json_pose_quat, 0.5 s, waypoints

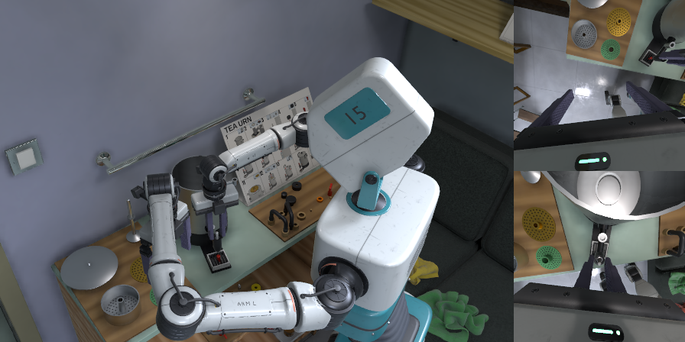R 512 -18 142, 0 0 -100, -62 -79 0, 26. L 478 240 291, 0 0 -100, 0 -100 0, 128. Base. Camera -160 923 1384, 37 -66 -65, -86 -51 1
{"right": {"position": [0.512, -0.018, 0.142], "rotation": [0.002, 0.946, -0.325, 0.000], "gripper": 0.026}, "left": {"position": [0.478, 0.240, 0.291], "rotation": [0.000, 1.000, 0.000, 0.000], "gripper": 0.128}, "base": [0.000, 0.000, 0.000]}

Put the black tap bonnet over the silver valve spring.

{"right": {"position": [0.508, -0.065, 0.201]}}
